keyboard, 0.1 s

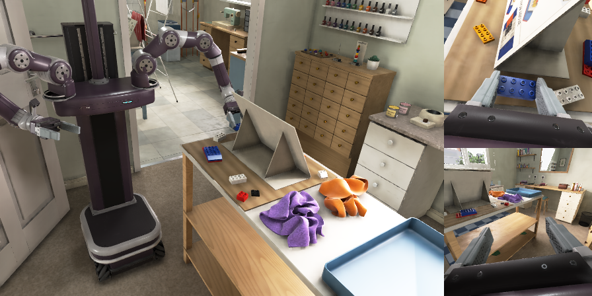R -548 558 1059, 95 7 -32, -30 -21 -93, 94. L 128 683 1477, 36 64 -68, -88 0 -47, 62. Base. Camera 1549, 3 49 87, 100 -5 0

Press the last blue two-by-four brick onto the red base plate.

L> a16 r2 s13 x10
